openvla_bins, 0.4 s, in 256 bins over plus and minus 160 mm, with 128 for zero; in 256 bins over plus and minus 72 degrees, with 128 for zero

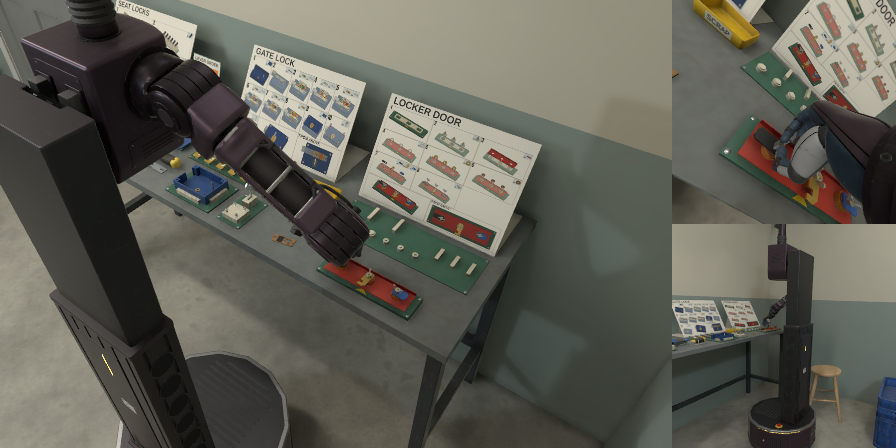R 16 88 1313, -1 73 68, 59 -54 59, 0, tips 13 28 90, 16 45 90, 6 37 58, -8 34 52, -18 34 47. Base. Camera 1803, 0 -73 -68

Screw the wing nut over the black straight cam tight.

128 128 127 128 144 144 5 128 127 128 128 129 128 128 128 130 128 128 130 128 127 130 128 128 128
